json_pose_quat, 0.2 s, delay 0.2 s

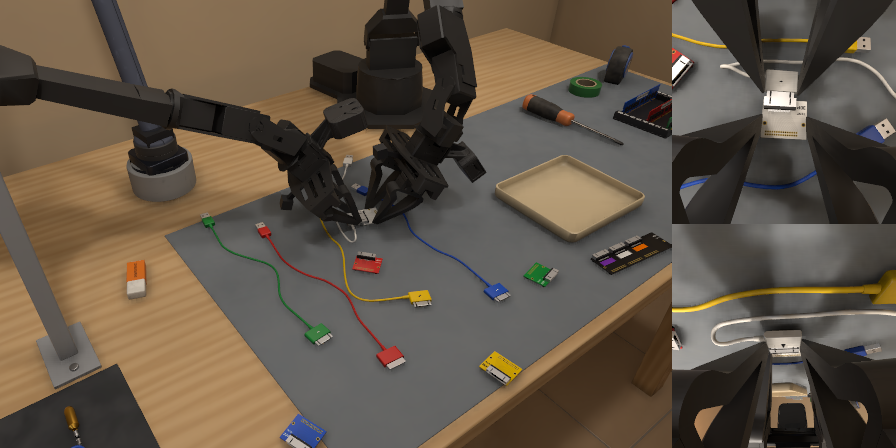R 284 143 19, 33 56 -76, -88 48 -3, 25. L 299 178 12, -24 -44 -86, -88 47 0, 34. Camera 740 -326 498, -58 55 -61, 69 72 -1
{"right": {"position": [0.284, 0.143, 0.019], "rotation": [0.304, -0.480, 0.806, 0.166], "gripper": 0.025}, "left": {"position": [0.299, 0.178, 0.012], "rotation": [0.224, 0.495, -0.829, 0.133], "gripper": 0.034}}

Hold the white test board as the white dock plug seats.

{"right": {"position": [0.285, 0.147, 0.019], "rotation": [0.306, -0.478, 0.806, 0.169], "gripper": 0.015}, "left": {"position": [0.296, 0.176, 0.012], "rotation": [0.223, 0.490, -0.832, 0.131], "gripper": 0.024}}
